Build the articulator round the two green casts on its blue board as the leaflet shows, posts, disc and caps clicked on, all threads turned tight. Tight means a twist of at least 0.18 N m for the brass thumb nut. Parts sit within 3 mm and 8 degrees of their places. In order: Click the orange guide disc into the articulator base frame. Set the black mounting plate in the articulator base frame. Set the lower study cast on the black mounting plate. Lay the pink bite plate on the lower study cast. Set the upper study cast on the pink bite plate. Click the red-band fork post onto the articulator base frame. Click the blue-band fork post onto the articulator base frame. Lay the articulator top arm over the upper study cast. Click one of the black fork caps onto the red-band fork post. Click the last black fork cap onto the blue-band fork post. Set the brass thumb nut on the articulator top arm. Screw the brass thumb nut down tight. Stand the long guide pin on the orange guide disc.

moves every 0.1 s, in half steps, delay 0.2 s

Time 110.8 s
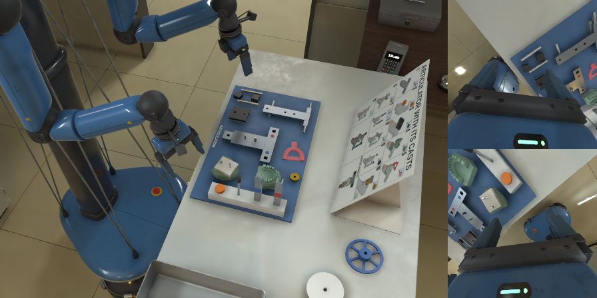C552 R468759444527596497426519436094e377727453 L508759543521598498549488413094e420727552

hold
R498498494504514499500
R497494486507536495500
R498490479512556491500
R496488474516570487500
R494488470518576486500
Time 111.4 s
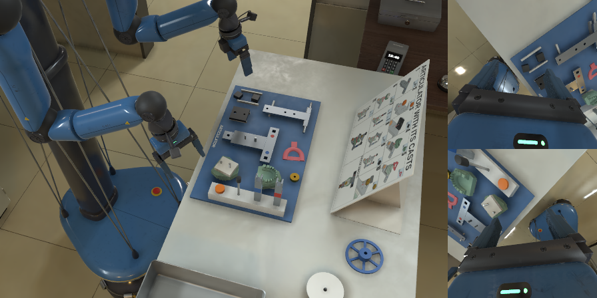C552 R468758441529595495413525457094e375727453 L508759543521598498549488414094e420727552

R494488468520578486500
R496486467521578483500
R494488470523578482500
R494488470525578481500
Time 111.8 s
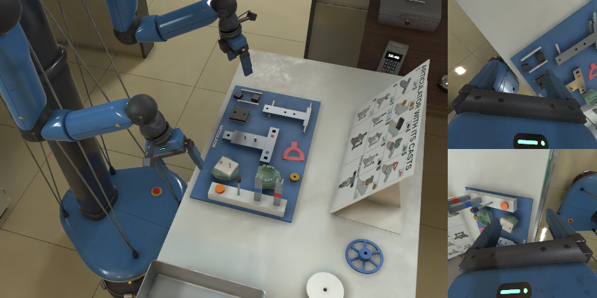C552 R467755433537592490411539525094e371726454 L508759543521598498549488414094e420727552

R496488469527576481500
R496488469527574481500
R494488470528574478500
R494488470530574477500
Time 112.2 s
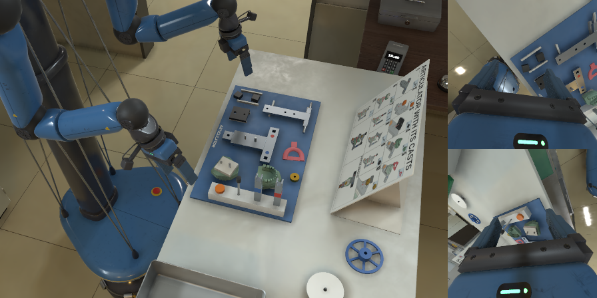C552 R466752426543589485448539576094e368726456 L508759543521598498549488414094e420727552

R494488470532574477500
R494488470533572476500
R494488470533568476500
R496490474528556478500
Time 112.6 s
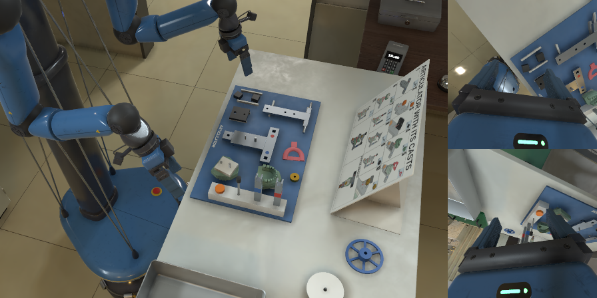C552 R465750421549585481498524597094e365725458 L508759543521598498549488414094e420727552

R497494482519542484500
R498496490512524491500
R499498496505508496500
R500500500
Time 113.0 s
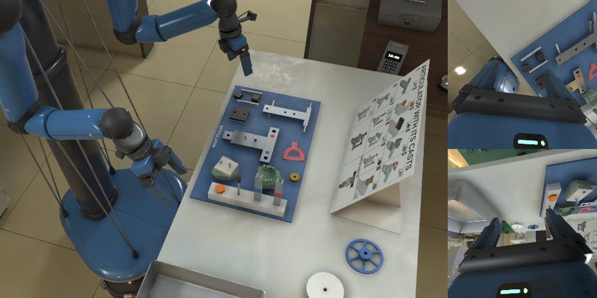C552 R464748416552582477532506595094e364725460 L508759543521598498549488414094e420727552

hold
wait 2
B503502500
B510508500
B520515500
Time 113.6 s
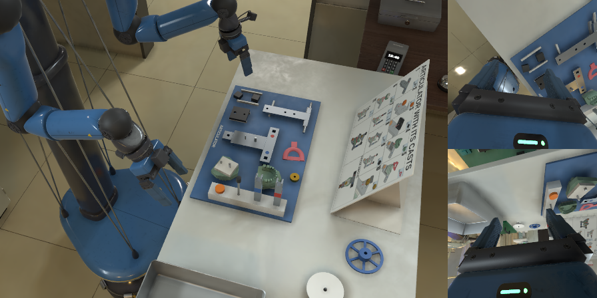C552 R464748416553582477532505595094e364725460 L508759543521598498549488414094e421727552

B527520500
B530522500
B528522500
B523518500
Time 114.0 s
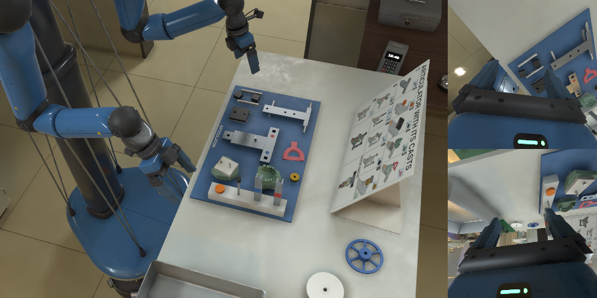C552 R477748420553582478532505595094e376725463 L521759547521598498549488414094e433727556

B513510500
hold
hold
hold
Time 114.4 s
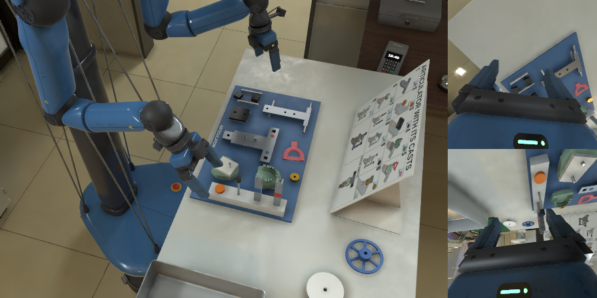C552 R488749422552582477532506595094e385725466 L531760549520598498549488414094e442727558

hold
hold
hold
hold
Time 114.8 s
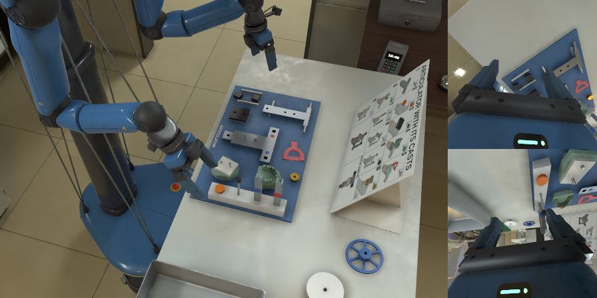C552 R484748421553582478532505595094e384725465 L528759549521598498549488413094e441727558

hold
hold
hold
R500498500 L500498500
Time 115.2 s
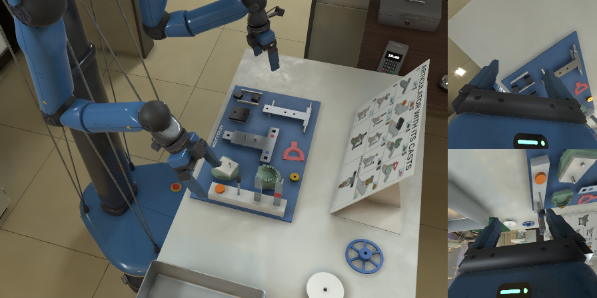C552 R486748422553582477532506595094e385725465 L529759549520598498549488414094e441727558

R503488501e500488500 L503488501e500488500
R503472501e500470500 L503472501e500470500
R500462500e500460500 L500464500e500460500
R497466499e500464500 L497466499e500464500
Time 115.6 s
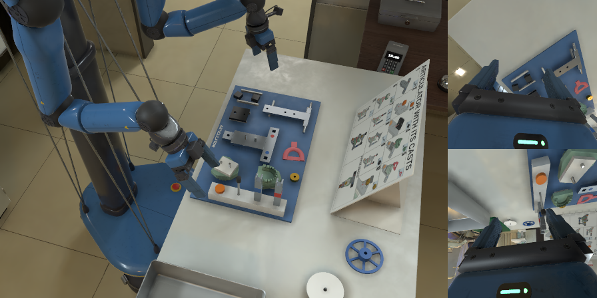C552 R485746422553582477532505595094e385722465 L529757549521598498549488413094e441724558

R497478499e500476500 L497478499e500476500
hold
hold
hold
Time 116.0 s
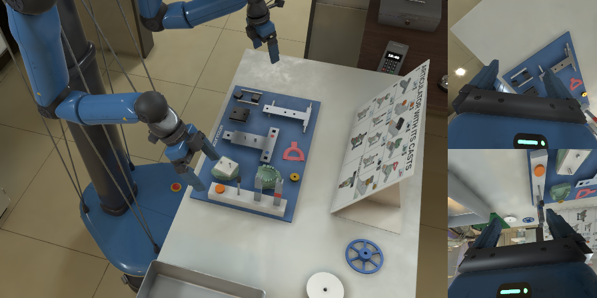C552 R485740422553582477532505595094e385716465 L529751549521598498549488414094e441718558

hold
hold
R501500504514516497496 L517490495493482494500
R504502509530534494490 L540480486486460486500
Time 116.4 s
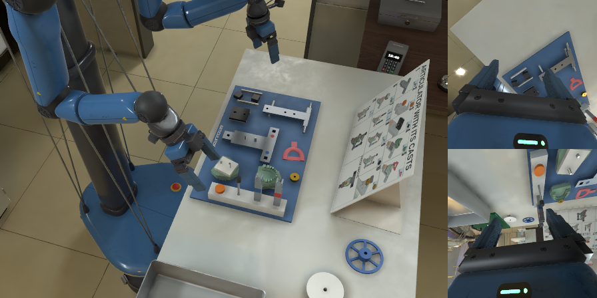C552 R485740422553582477532505595094e385717465 L529751549521598498549488414094e441718558

R507506512541546494500 L556476480480444482500
R508508514548556496489 L568474475475436480500
R508510514551562497500 L572472476470432478500
R508508514551562497493 L572470476466432479500
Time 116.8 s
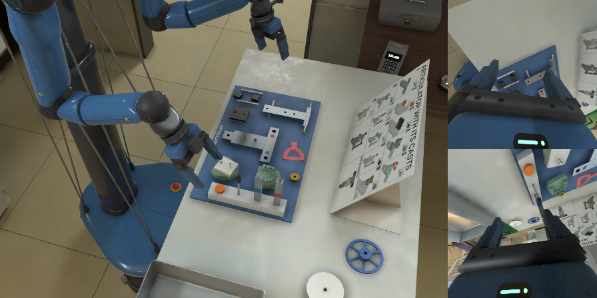C552 R486741424550585484561478576077e388717464 L541746545534594495575469442094e446718557

R508508514549564500500 L568470475464436480500
R507508517550564502494 L562472477465442482500
R507508517548566502500 L549480483469456487500
R508506514547566505494 L534486489478470489500
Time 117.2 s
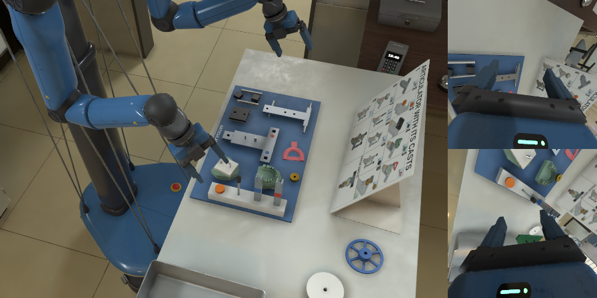C552 R488743428545589495587457525064e393718462 L556740539551585492585448494094e452718556

R509508516546566507500 L517494493489484494500
R508506514544566508493
R508508514545566510500
R508510514544566513494 L498498501
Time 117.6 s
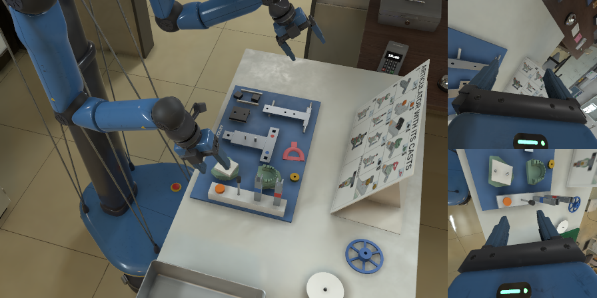C552 R490745430541591504588462472052e398718460 L561738537557582491582444512094e454718556

R506528515541566516500
R508546514538562515500
R506562510528546510500
R502570506516528509500
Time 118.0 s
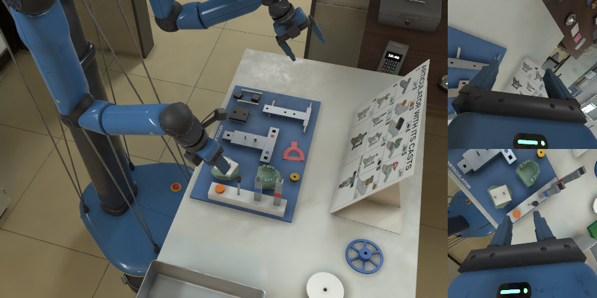C552 R492750434536592514563487424045e401718458 L561738537557582491582444512094e453718556

R500564504508514503500
R499552503503506501500
R498530501
hold
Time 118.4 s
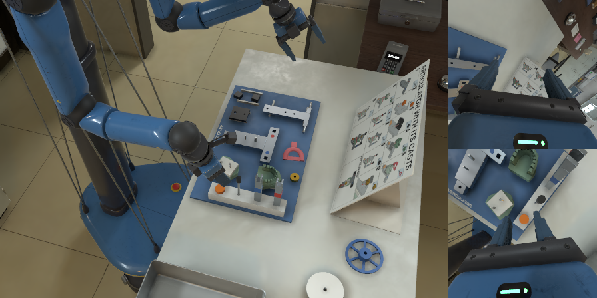C552 R492764435534592518547500412045e400718459 L561738537557582491582444511094e453718556

hold
hold
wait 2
R502498499
hold
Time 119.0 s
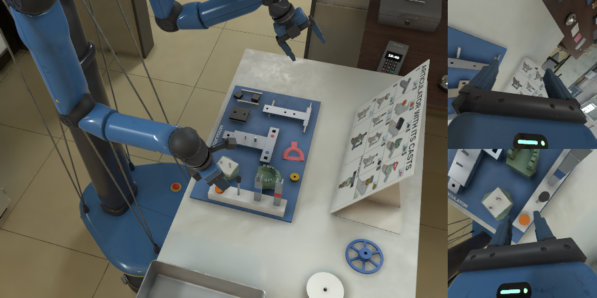C552 R492767435534592518547500412045e400718459 L561738537557582491582444511094e453718556

hold
hold
R500520500502502499500
R500538500
R499540498
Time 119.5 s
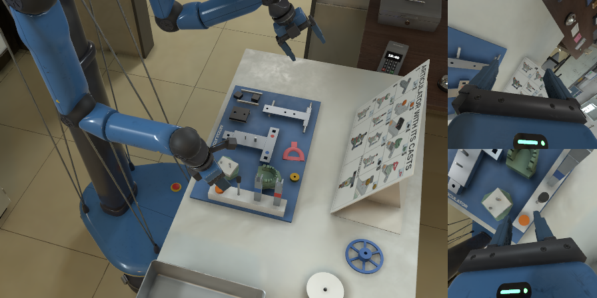C552 R493768435535592518547500412045e400718459 L561738538557582491582444511094e453718556

R499532498
R500518500
hold
hold
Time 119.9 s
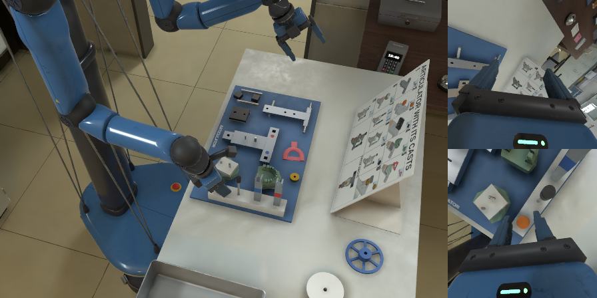C552 R493775435535592519546500411045e400718459 L561738537557582491582444511094e453718556

R498498501500500500471
hold
hold
hold
hold
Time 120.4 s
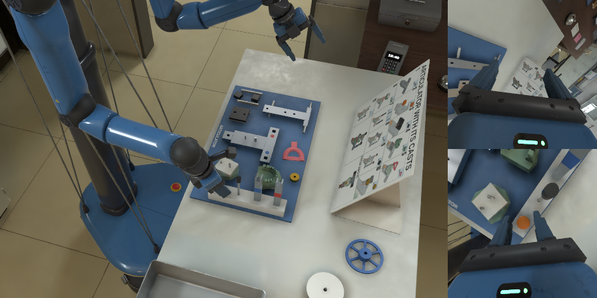C552 R493775435535592519546500411043e400718459 L561738538557582491582444511094e453718556

hold
hold
hold
R501474504500498500500
R501450514500496500500
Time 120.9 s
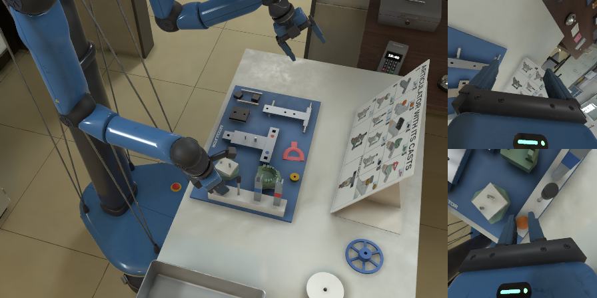C552 R493775435535592519546500411026e400718459 L561738537557582491582444511094e453718556

R504446548500486500500
R507456581499478503500
R510472600499474503500
R511486603500470500500 L501500502
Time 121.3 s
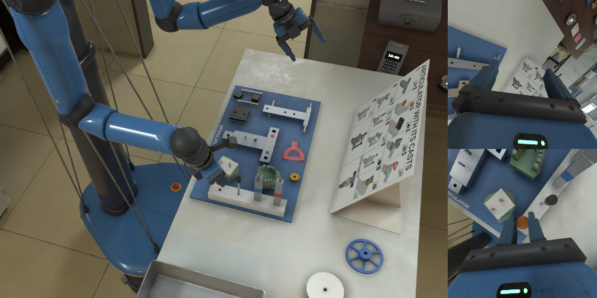C552 R493766442533592520553500415026e400718459 L561738537557582491582444511094e453718556

R511494603502470499500
R510500601502472499500
R510508600502472499500
R509516593502474499500
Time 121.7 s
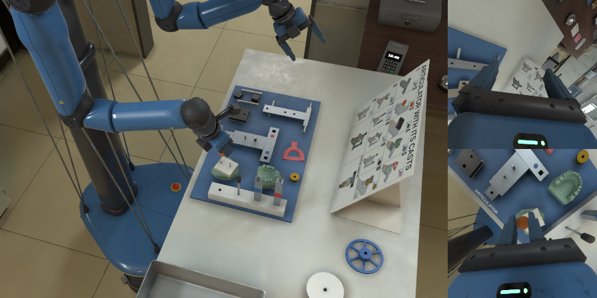C552 R496763468527593527572500430026e401718458 L561738538557582491582444511094e453718556

R507528583502476499500
R507538571504480499500
R505544545504488499500
R503544523502494499500
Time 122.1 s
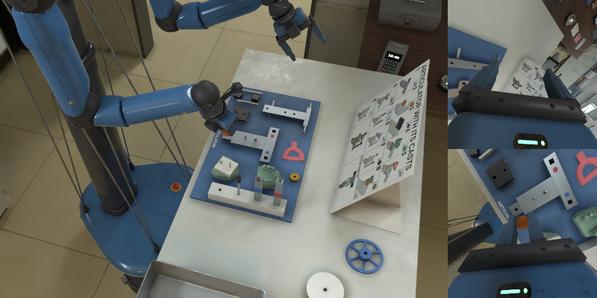C552 R498769486522592532583500444026e405718459 L561738538557582491582444511094e453718556

R501528508
hold
hold
hold
